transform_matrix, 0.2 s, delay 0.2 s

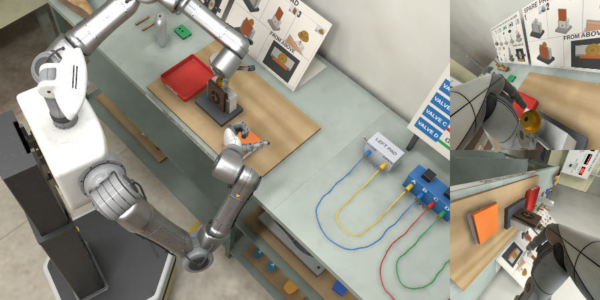R 573 -180 192, 93 7 -36, -14 97 -18, 69, tips 9 -8 133, 17 107 136, 7 47 81, -11 43 72. L 613 83 172, 0 0 -100, -32 -95 0, 32, tips 13 -18 134, 16 -84 136, 6 -47 80, -11 -43 71. Base. Camera -17 -951 1677, 28 44 -85, 86 -51 2
right matrix: -0.334 -0.138 0.932 0.573 -0.218 0.974 0.066 -0.180 -0.917 -0.181 -0.355 0.192; gripper: 0.069; thumb: 0.009 -0.008 0.133; index: 0.017 0.107 0.136; middle: 0.007 0.047 0.081; ring: -0.011 0.043 0.072
left matrix: 0.948 -0.319 -0.002 0.613 -0.319 -0.948 -0.001 0.083 -0.002 0.002 -1.000 0.172; gripper: 0.032; thumb: 0.013 -0.018 0.134; index: 0.016 -0.084 0.136; middle: 0.006 -0.047 0.080; ring: -0.011 -0.043 0.071
base: 0.000 0.000 0.000

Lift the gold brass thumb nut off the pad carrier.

right matrix: -0.557 -0.188 0.809 0.558 -0.100 0.982 0.159 -0.103 -0.825 0.008 -0.566 0.160; index: 0.016 0.111 0.135; ring: -0.011 0.043 0.071
left matrix: 0.345 -0.939 -0.003 0.612 -0.939 -0.345 -0.003 0.083 0.002 0.004 -1.000 0.172; gripper: 0.027; thumb: 0.013 -0.021 0.134; index: 0.016 -0.079 0.136
